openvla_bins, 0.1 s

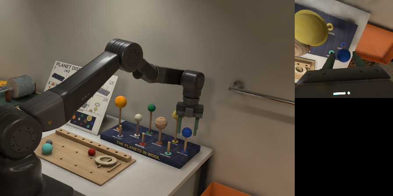R 168 142 1447, -9 96 25, 98 13 -15, 56. Base. Camera 731, 7 -94 -34

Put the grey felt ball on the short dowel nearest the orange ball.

128 116 124 128 128 128 130 128 128 128
